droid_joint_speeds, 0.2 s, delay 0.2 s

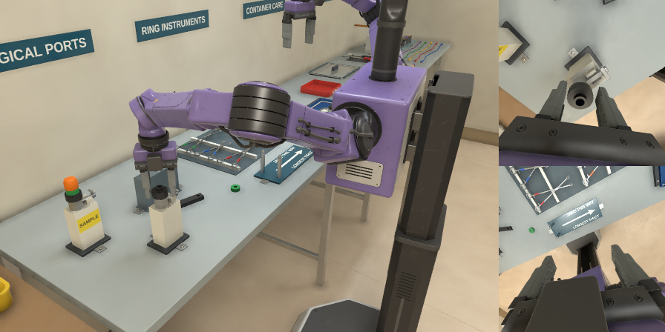R joints 155 48 69 104 84 139 -157, 358 -197 423, 0 0 -100, -34 -94 0, 94. L joints 158 60 16 105 -39 -89 172, 467 401 159, 0 0 -100, -82 -57 0, 48. Torso joints 719. Base. Camera -120 1047 671, 41 -78 -47, -89 -47 0

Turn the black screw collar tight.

[0.01, 0.00, 0.00, 0.00, 0.00, 0.01, -0.01, 0.00, -0.04, -0.91, -0.55, 0.00, 0.82, 0.65, -0.07, 0.49, -0.002, 0.000, 0.000, 0.00]
